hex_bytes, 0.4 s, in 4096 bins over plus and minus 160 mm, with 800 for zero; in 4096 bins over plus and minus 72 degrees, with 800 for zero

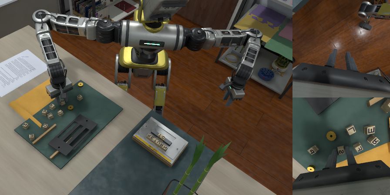R -288 1042 797, 0 100 0, -77 0 -64, 27. L 527 955 806, 0 100 0, -17 0 99, 28. Base. Camera 1075, 10 77 63, 99 -13 0

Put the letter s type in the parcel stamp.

7F8808834800800800C0A800800800800800800BE7800800800
